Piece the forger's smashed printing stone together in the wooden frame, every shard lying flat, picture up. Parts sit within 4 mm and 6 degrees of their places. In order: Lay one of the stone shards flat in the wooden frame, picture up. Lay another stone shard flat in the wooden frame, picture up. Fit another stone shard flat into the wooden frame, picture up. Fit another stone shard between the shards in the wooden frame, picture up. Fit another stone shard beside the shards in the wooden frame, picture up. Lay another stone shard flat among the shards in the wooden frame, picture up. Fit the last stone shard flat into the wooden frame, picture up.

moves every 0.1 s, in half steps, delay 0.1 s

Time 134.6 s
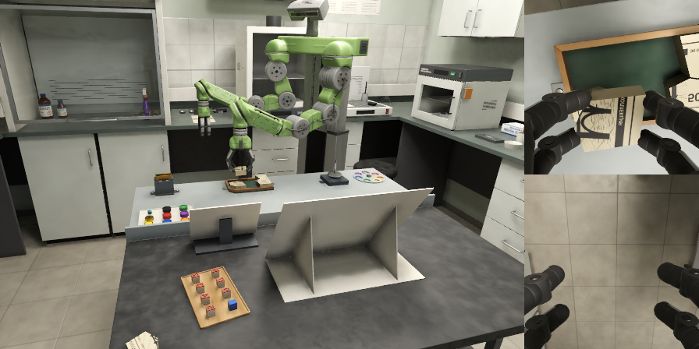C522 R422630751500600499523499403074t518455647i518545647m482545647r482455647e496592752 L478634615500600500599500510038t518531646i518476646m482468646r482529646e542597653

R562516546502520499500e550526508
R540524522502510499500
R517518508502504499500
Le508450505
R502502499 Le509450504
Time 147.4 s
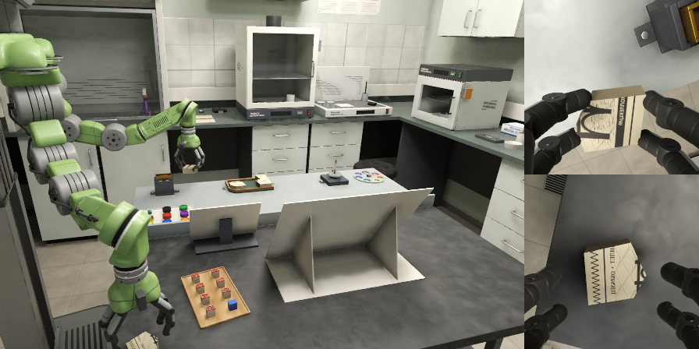C522 R441643393500600500581500559079t518452647i518547647m482547647r482453647e389589449 L424634617500600500401500517038t518531646i518476646m482468646r482529646e353597597

R498500501t500504500i500497500m500498500r500502500
R497512502t500506500i500495500m500495500r500505500
R496524505e498502504 Lt500487497i500518495
R496528505t500505500i500495500m500495500r500505500e499506503 Le502494499
R497526502t500505500i500495500m500495500r500505500
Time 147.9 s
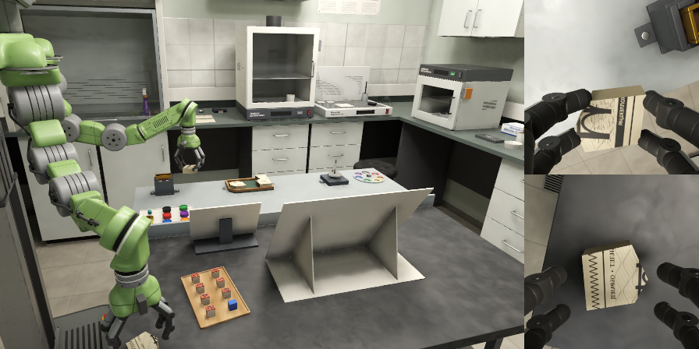C522 R441647393500600500581500559070t518458647i518543647m482543647r482457647e389590450 L424634616500600500401500517038t518531646i518476646m482468646r482529646e353596597

R498520501i500495500m500495500r500505500
R498512501t500505500i500495500m500495500r500505500
Rt500505500i500495500m500495500r500505500
Rt500505500i500495500m500495500r500505500
R496498500t500505500i500495500m500495500r500505500
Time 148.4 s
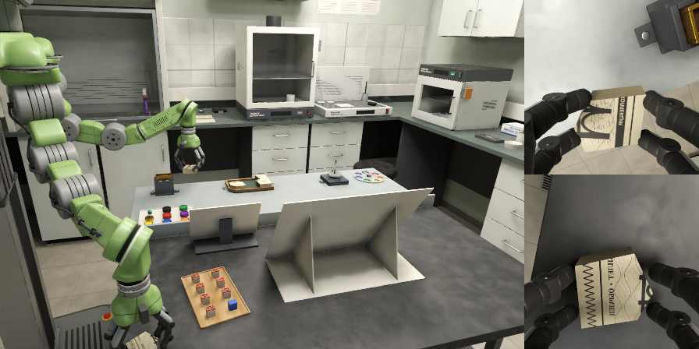C522 R441652393500600500581500559055t518465647i518536647m482536647r482464647e389592450 L424634616500600500401500517038t518531646i518476646m482468646r482529646e353596597

Rt500505500i500495500m500495500r500505500
Rt500499500i500499500m500495500r500505500
R498498501t500501500m500499500r500501500
Rt500506498i500491498m500492498r500508498
Rt500513497i500483496m500484496r500516496
Rt500516496i500478494m500479494r500522494
hold
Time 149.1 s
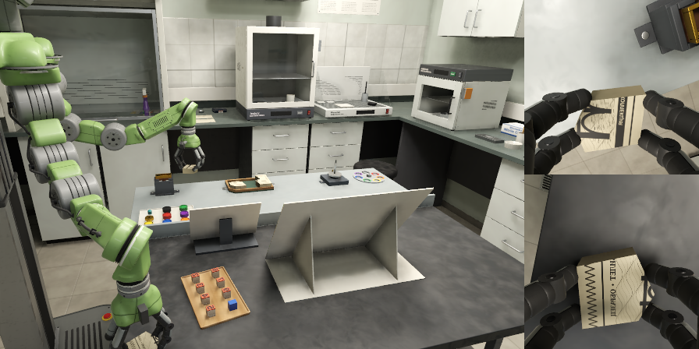C522 R441652393500600500581500559047t518469646i518533646m482531646r482469646e389592450 L424634616500600500401500517038t518531646i518476646m482468646r482529646e353596597

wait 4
R498496501
hold
hold
hold
R497474502
R497448502
R498418501
R499396503
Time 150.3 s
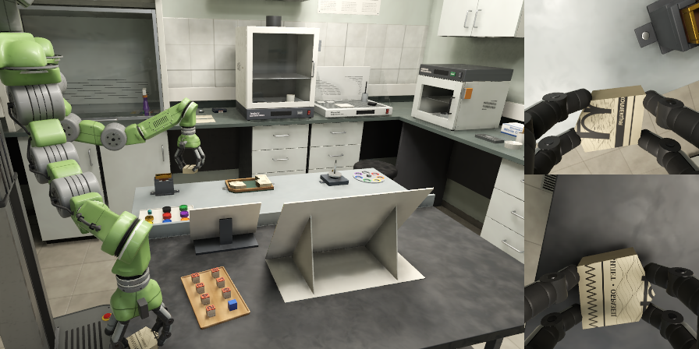C522 R441645393500600500581500559047t518469646i518533646m482531646r482469646e389589450 L424634616500600500401500517038t518531646i518476646m482468646r482529646e353596597

R500382504500498500500
R504376507
R507374512500496500500
R511376517500494500500
R520380528501490502500
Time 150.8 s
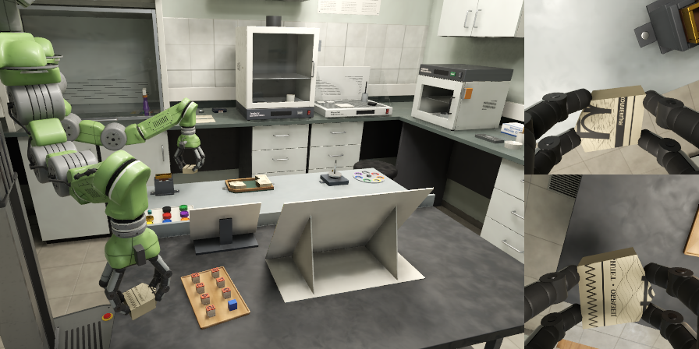C522 R443613395501600499580500561047t518469646i518533646m482531646r482469646e391570449 L424634616500600500401500517038t518531646i518476646m482468646r482529646e353596597

R533390541501486502500
R549424563500480500500
R564460583500474500500
R570484595500470500500
R567494599500470500500
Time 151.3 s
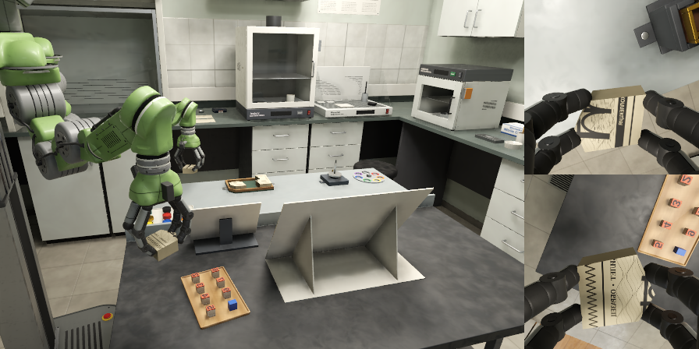C522 R457594411500600499567501574047t518469646i518533646m482531646r482469646e399557457 L424634616500600500401500517038t518531646i518476646m482468646r482529646e353596597

R561496604502468499500
R555496605502468499500e528490548
R549496608502470499500
R546494610502470499500
R541496614500470500500
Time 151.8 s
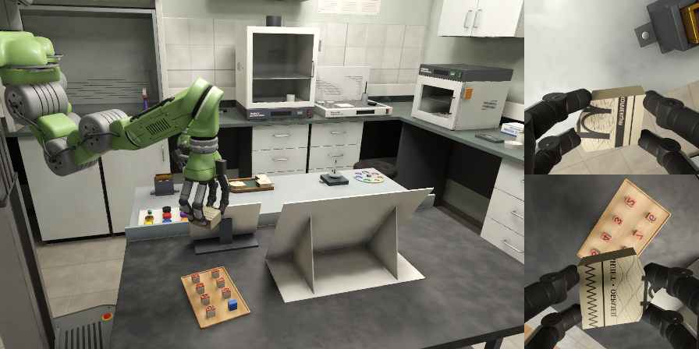C522 R473594440500600500543500590047t518469646i518533646m482531646r482469646e407555471 L424634616500600500401500517038t518531646i518476646m482468646r482529646e353596597

R537496614499470498500
R529502609502470499500
R523506597502474499500
R515514569502482499500
R506520539502490499500
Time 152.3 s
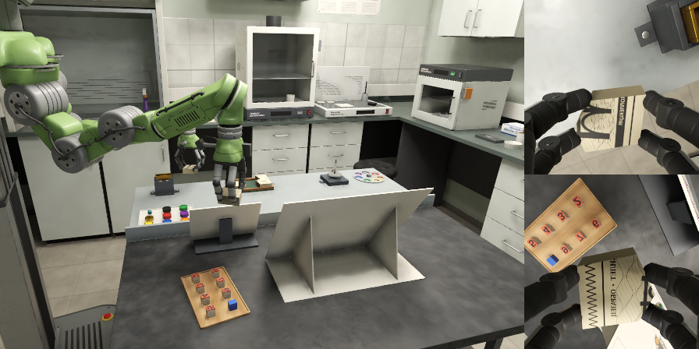C522 R483595468500600499517501598047t518469646i518533646m482531646r482469646e411557483 L424634617500600500401500517038t518531646i518476646m482468646r482529646e353596597

R499514517
hold
hold
hold
hold
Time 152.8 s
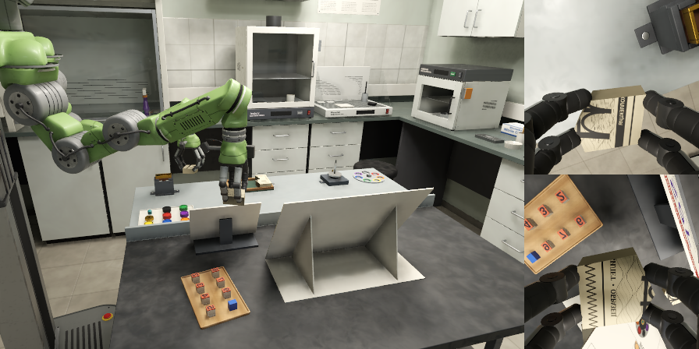C522 R484598472500600500515500599047t518469646i518533646m482531646r482469646e411559484 L424634616500600500401500517038t518531646i518476646m482468646r482529646e353596597

B501506501
B502516501
B503528501
B505539502
B506549503
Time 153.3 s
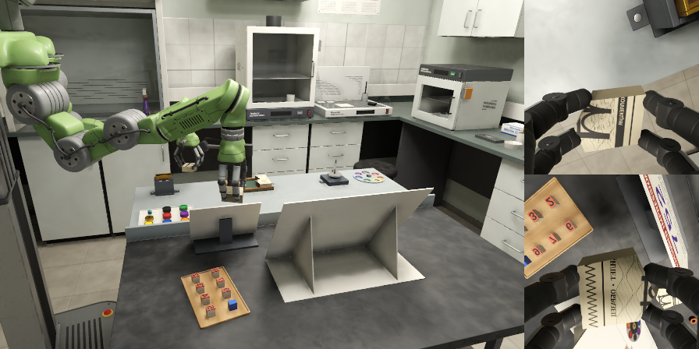C522 R481599482500600501514499599047t518469646i518533646m482531646r482469646e407559495 L420634626499600501401499517038t518531646i518476646m482468646r482529646e349596608

B506556504
B507561504
B508563504
B507564503
B507562504
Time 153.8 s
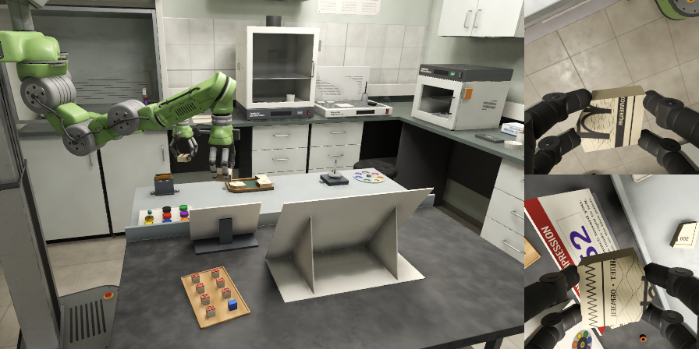C522 R470598517500600500513500599047t518469646i518533646m482531646r482469646e396559528 L407634661500600500401500515038t518531646i518476646m482468646r482529646e336596639

B507558504
B506553503
B505545502
Li500519493 B504536502
B503525502
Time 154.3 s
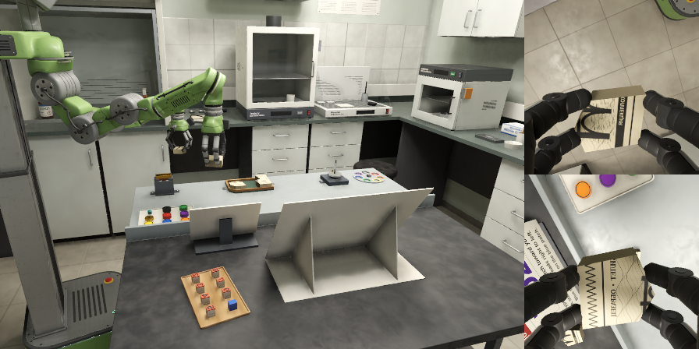C522 R460597545500600500512500599047t518469646i518533646m482531646r482469646e387559554 L396634688500600500401500514038t518531646i518476646m482468646r482530646e326596665

B502513501
hold
hold
hold
hold
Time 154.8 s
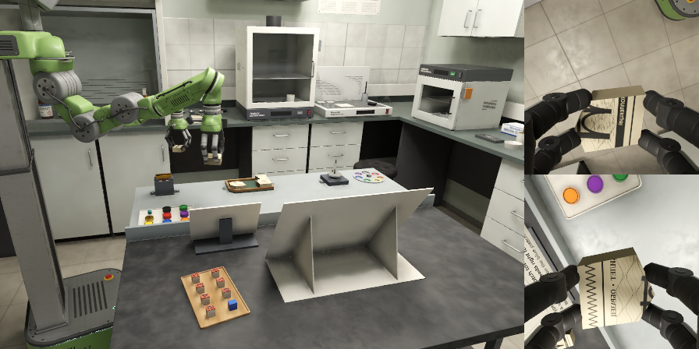C522 R460598547500600500512500599047t518469646i518533646m482531646r482469646e386559557 L395634690500600500401500514038t518531646i518477646m482468646r482530646e325596668

hold
hold
B502501500
R496498498 B509505501
B518511503
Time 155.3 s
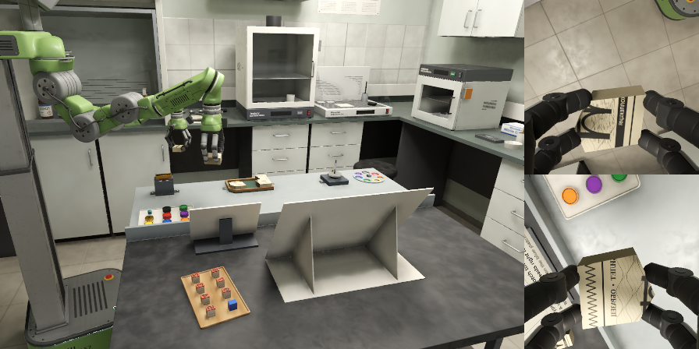C522 R460598549500600500512500599047t518469646i518533646m482531646r482469646e387559559 L395634691500600500401500514038t518531646i518477646m482468646r482530646e325596670

B527517504
B535522505
B541526506
B545529507
B548531508
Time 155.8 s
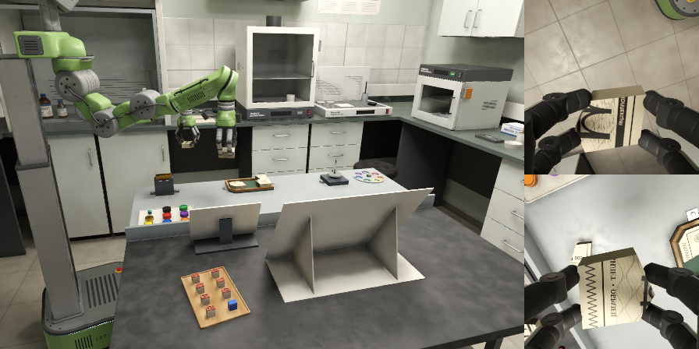C522 R473598574500600500509500600047t518469646i518533646m482531646r482469646e399559581 L405634715500600500401500512038t518531646i518477646m482468646r482530646e335596691

B548531507
B546529507
B543527507
B538524506
B531520504
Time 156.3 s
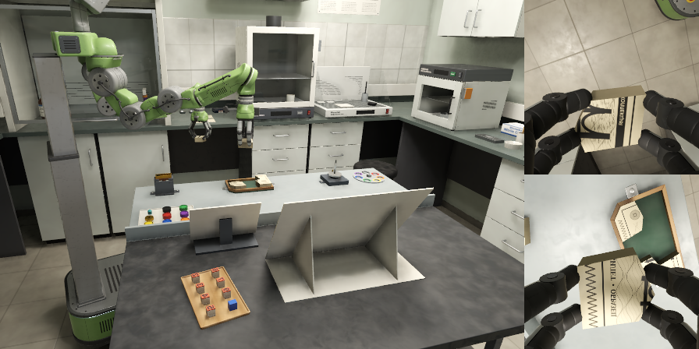C522 R488598604500600500507500600047t518469646i518533646m482531646r482469646e413559609 L416634743500600500400500509038t518531646i518477646m482468646r482530646e347596717

B523515504
B514509503
hold
hold
L496494493
